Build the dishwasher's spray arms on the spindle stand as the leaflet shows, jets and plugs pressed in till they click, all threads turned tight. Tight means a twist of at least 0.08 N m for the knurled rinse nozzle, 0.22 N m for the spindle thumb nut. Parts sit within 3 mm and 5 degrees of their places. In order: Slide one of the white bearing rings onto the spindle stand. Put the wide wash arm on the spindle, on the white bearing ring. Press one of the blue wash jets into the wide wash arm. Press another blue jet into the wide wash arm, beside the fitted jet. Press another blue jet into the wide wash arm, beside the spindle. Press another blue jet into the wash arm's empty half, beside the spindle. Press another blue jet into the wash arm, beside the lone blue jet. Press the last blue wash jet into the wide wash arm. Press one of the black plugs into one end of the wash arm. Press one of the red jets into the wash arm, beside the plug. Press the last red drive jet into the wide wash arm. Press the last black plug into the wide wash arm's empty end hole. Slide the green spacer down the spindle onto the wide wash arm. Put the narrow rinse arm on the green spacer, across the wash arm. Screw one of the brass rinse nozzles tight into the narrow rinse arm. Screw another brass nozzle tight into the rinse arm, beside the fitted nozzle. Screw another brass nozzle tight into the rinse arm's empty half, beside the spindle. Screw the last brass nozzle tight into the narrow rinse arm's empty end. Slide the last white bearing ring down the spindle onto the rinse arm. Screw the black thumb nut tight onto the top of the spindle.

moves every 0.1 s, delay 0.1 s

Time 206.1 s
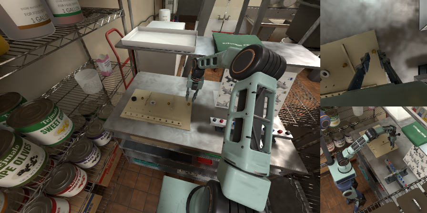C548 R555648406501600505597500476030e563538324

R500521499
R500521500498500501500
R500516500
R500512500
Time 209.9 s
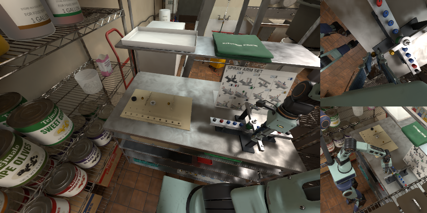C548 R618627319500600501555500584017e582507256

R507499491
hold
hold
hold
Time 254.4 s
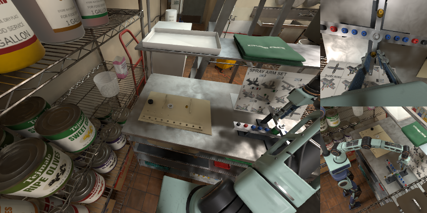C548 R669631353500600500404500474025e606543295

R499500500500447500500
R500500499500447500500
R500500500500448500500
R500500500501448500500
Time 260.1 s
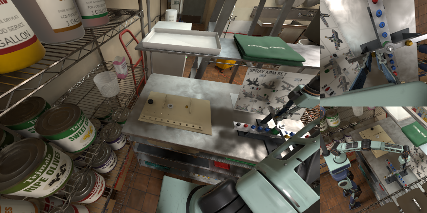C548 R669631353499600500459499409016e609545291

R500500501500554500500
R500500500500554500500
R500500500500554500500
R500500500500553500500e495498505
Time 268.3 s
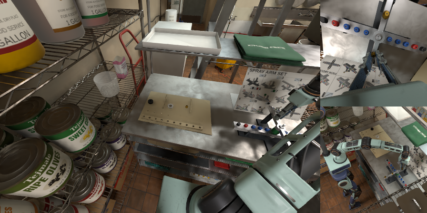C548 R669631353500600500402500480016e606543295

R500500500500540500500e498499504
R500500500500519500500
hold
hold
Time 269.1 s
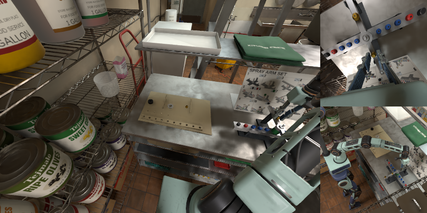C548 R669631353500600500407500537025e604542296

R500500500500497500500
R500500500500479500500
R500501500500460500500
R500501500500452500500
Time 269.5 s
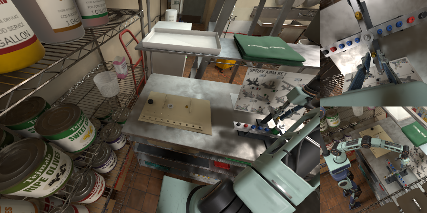C548 R669631353500600500403500524024e604542296

R500500500500451500500
R501499500500450500500
R500500500500451500500e507504492
R500500500500451500500
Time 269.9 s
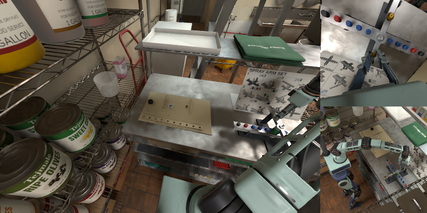C548 R669631353500600500412500452024e607543294

R500500500500451499500
R500500500500451499500
R499500500500450500500
R500500500500450500500
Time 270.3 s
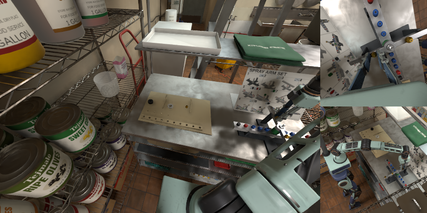C548 R669631353500600500469500405024e609544291

R501500500500451500500e507505493
R500500500500451500500
R500501500500451500500
R499501500500450500500
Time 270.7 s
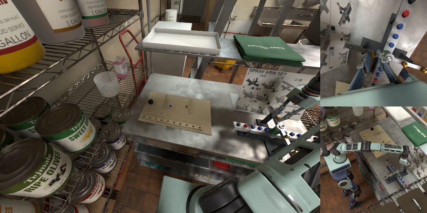C548 R670631353500600500542500409024e611546288

R500500500500451500500
R501500500500451500500e505507494
R500500500500451500500
R499500500500450499500
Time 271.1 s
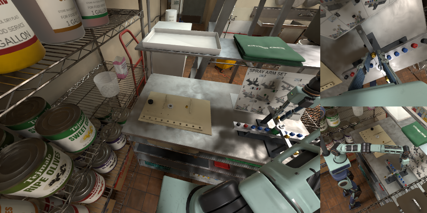C548 R669631353500600500593500463024e613548286

R500499500500455499500
R500500500500472500500
R500501500500490500500
hold
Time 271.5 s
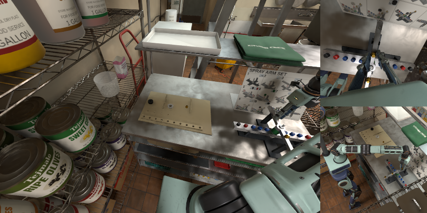C548 R669631353500600500597500523024e615549285

hold
R501500500500501500475
hold
R500500500
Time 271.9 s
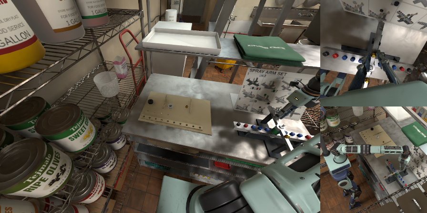C548 R669631353500600500597500525024e615549285

hold
hold
hold
R500499500500503500500
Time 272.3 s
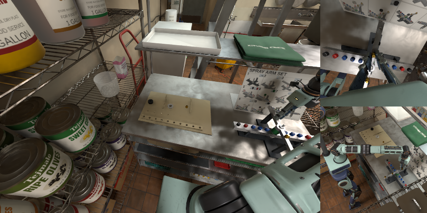C548 R669631353500600500597500525016e615549285

R500500500500522500500
R500500500500541500500e498498502
R500500500500550501500
R500500500500551501500
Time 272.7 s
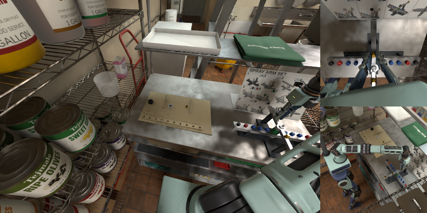C548 R669631353500600500600500492016e614549286

R500500501500552500500
R500500500500552500500
R500500501500552500500e495496503
R500500500500552500500
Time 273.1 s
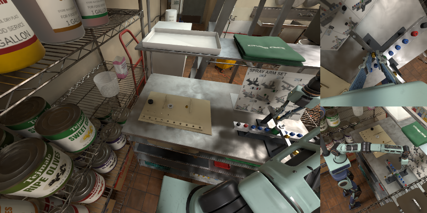C548 R669631353500600500566500424016e612547288

R500500501500551500500
R500500501500552500500
R500500500501552500500
R500500500501551500500e496495502
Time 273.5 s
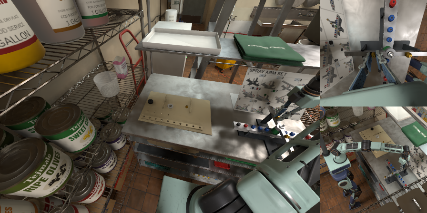C548 R669631353500600499492499400016e610545291

R500500501500552500500
R500500501500552500500
R500500501500552500500
R500500501500552500500
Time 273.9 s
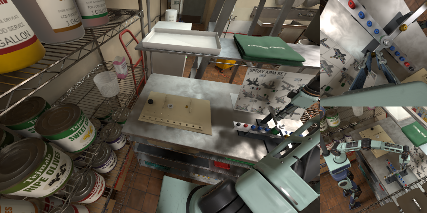C548 R669631353500600500424500435016e607544293

R500500500500551500500e496498503
R500500499500548500500
R500500499500530500500
R500500500500511500500
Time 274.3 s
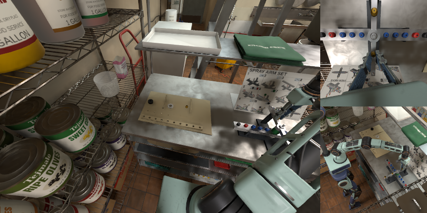C548 R669631353500600500400500505017e605543295

R500500500500502500500
hold
R500500500500502500500
R500500500500512500500
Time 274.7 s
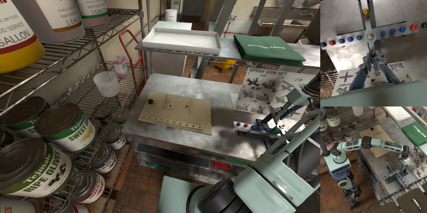C548 R669631353500600500401500515016e605543296

R500500500500520500500
R500500500500516500500
hold
hold
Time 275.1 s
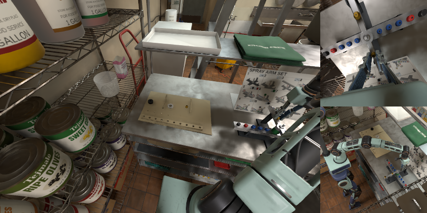C548 R669631353500600500406500535017e604542297

R500500500500512500500
R499500500500522500500
R499500500500516500500
hold
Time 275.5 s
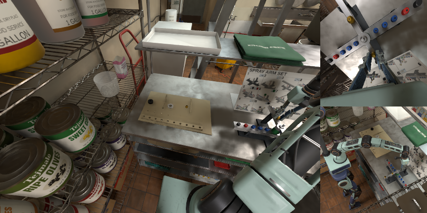C548 R669631353500600500415500552017e603542297

R500500500
hold
R500500500500501500510
hold
hold
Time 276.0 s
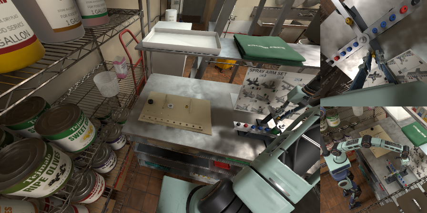C548 R669631353500600500416500554019e603542297

hold
hold
hold
R500500500500480500500
R500500500500460500500
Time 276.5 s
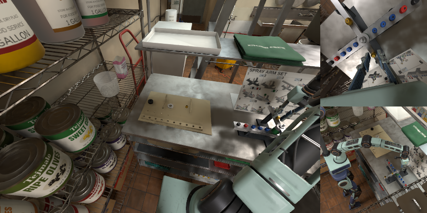C548 R669631353500600500414500551027e603542297

R500500500500453500500e508503492
R500500500500452500500
R501500500500453500500
R500500500500454500500
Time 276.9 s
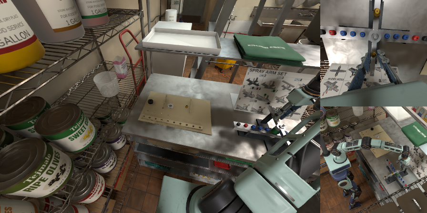C548 R669631353500600500402500482027e606543295

R500500500500453500500
R500500499500453500500
R500500500500453500500
R499500501500453500500e506503492
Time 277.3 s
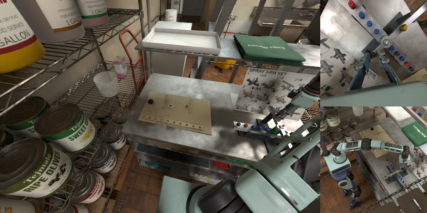C548 R669631353500600500438500422027e608544293

R500500500500454500500
R501500499501453500500
R500500500501453500500
R499500501500457500500
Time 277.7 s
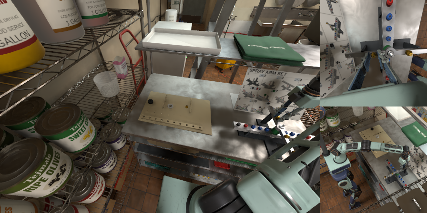C548 R669631353500600500504500400027e610545290

R500501500500473499500
hold
R500499500500499500500
hold
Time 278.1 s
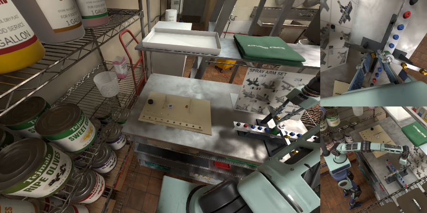C548 R669631353500600500536500407027e611545289

hold
R500501500500500500473
hold
R500500500
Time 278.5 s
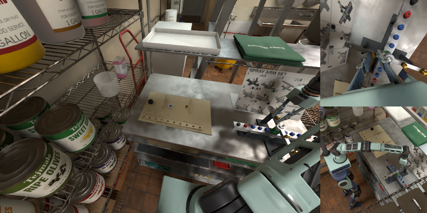C548 R669632353500600500537500407025e611546289

hold
hold
hold
R500499500500504500500
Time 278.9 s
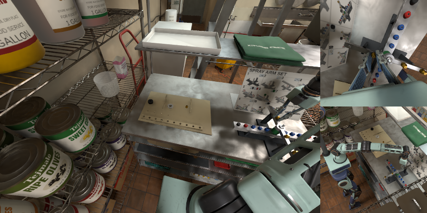C548 R669632353500600500537500407017e611546289

R500499500500521500500
R499499500500540500500e498498503
R499500500500548500500
R500500501500549501500
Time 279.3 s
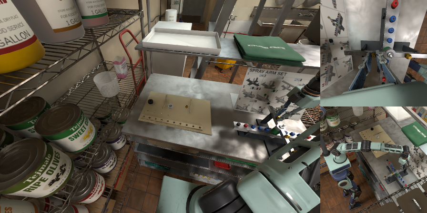C548 R669631353500600500497500400017e610545290

R500499501500550501500
R500500500500551500500
R500500500500550499500
R500500500500551500500e496497504
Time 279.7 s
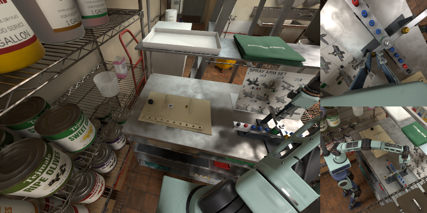C548 R669631353500600500429500429017e608544292

R500500500500550500500
R501500499500547500500
R500500500500529500500
hold
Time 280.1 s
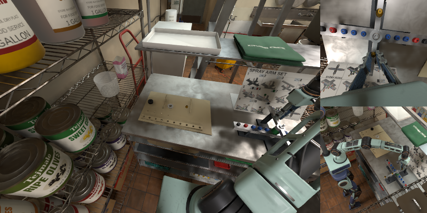C548 R669632353500600500400500491017e606543295

hold
R500500500500500500500
R500500500500502500500
R500500500500512500500
R500500500500520500500
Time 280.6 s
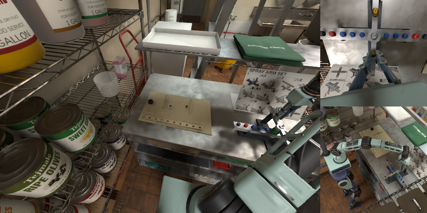C548 R669632353500600500400500495016e605543295

R500500500500515500500
hold
hold
R500499500500512500500
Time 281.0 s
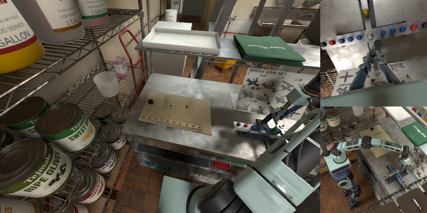C548 R669632353500600500401500515016e605542296

R500499500500522501500
R500500500500516500500
R500500500500506500500
hold
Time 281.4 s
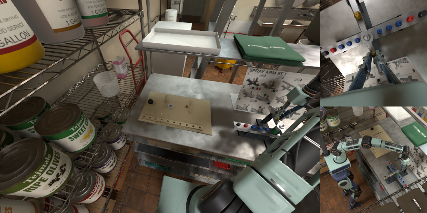C548 R669632353500600500406500534017e604543297

hold
R499500500500501500510
hold
hold
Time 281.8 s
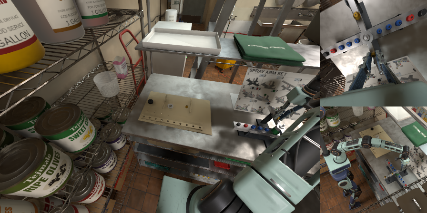C548 R669632353500600500406500535018e604543297

hold
hold
hold
R500485500500499500503
R497473501500496500500
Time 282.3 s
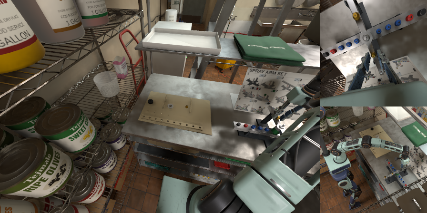C548 R669632353500600500407500536027e604542297

R485477505500482500500e493485494
R471490511500467500500e490481493
R463502515500458499500e488480494
R460509516501453499500
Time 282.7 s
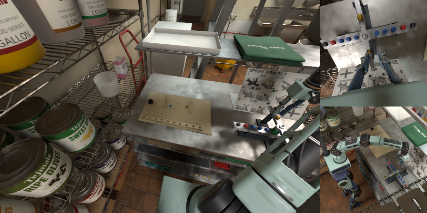C548 R663623355500600500400500510030e601536295

R459511516500452500500
R459509515500452500500
R459509516501452500500
R459508516501452500500e495494497
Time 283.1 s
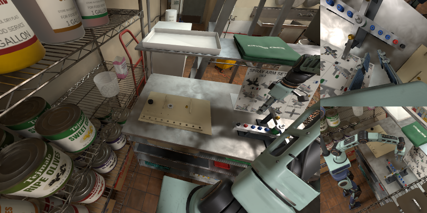C548 R645627362500600501419501441030e596530294

R459508515500453499500e497497499
R460508515500453499500e497498500
R459508516500452499500e498500502
R459509516500452499500
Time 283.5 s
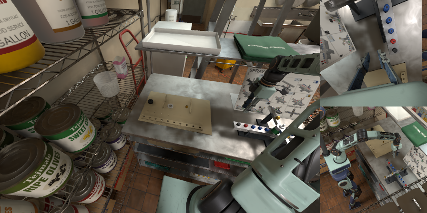C548 R627631369501600502479502402030e594528293

R460509515500453500500
R459509516500453500500
R459509516501452499500
R459508516501453499500e501507508
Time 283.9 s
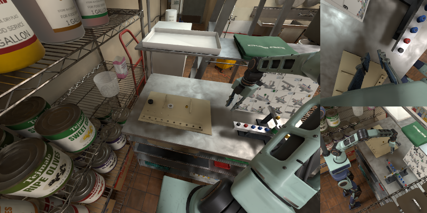C548 R609635376501600502551502414030e593529296

R460508515500453499500e502510510
R460509515500453498500e500511513
R459509516500452498500e499512514
R459508516500453498500e497513516
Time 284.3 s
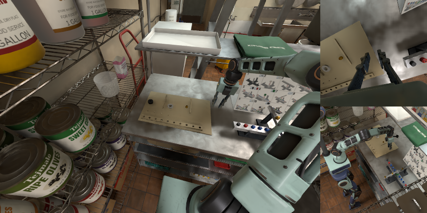C548 R593638383501600503592500461030e592533301

R460508516501453499500e497514517
R459509516500452499500e496516518
R460509515500453498500e494517519
R459509516501453498500e492517519
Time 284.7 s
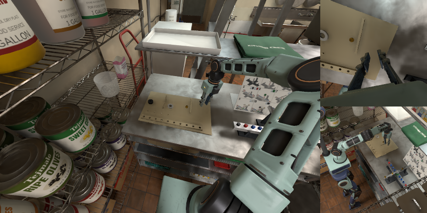C548 R573642391501600504591498542030e591539309

R460508515501454498500e490517520
R463507515501456498500e490517519
R472506511500466498500e491513515
R483504507500479499500e494508509
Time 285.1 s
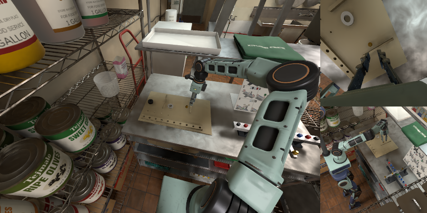C548 R555646397501600505542495591030e587547318

R492502503501490500500e497503504
Re500501500
R500499500
hold
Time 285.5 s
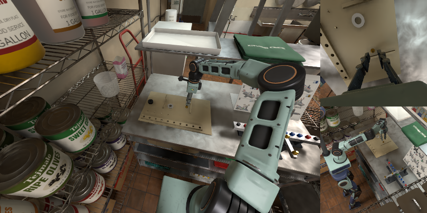C548 R551647399501600505523495597030e585549320

hold
hold
R500508499
R500516499
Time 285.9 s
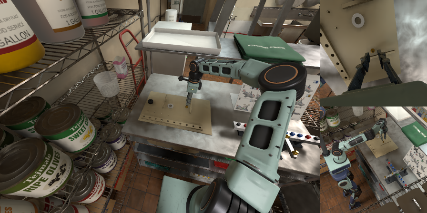C548 R551647399501600506524494597030e585549320

R499521499
R499521499
R500517500
R501511500
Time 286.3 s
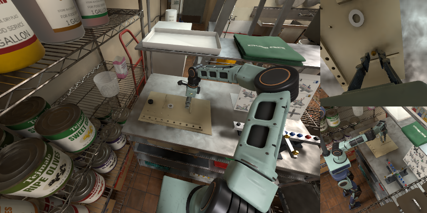C548 R550656399501600505524495597030e585552322

R500505500
hold
R500500500
hold
R500500500500500500470
hold
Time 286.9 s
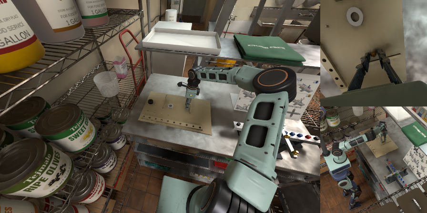C548 R550658399501600505524495597030e585553322

hold
hold
hold
hold
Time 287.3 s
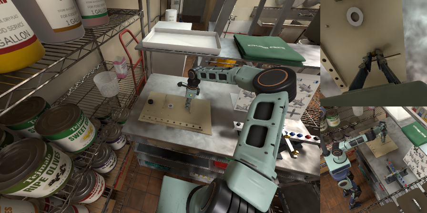C548 R550658399501600505523495597016e585553322

hold
hold
R504488499
R511475498e507490491
R526472495e514489485
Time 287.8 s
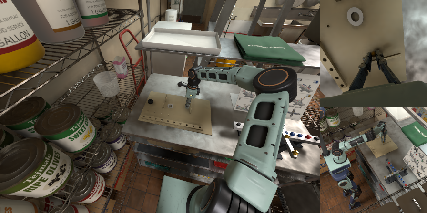C548 R551656398501600505524495597016e585552321

R540477492e519489480
R547482491499500500500e520492479
R549485490e520494479
R549487490e519496479
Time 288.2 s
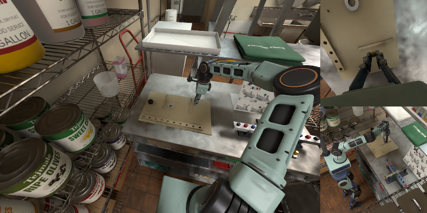C548 R566646396501600505523495597016e593548313

R549488490e517497480
R550488490e516498481
R550487491e515499482
R550487491e513500483
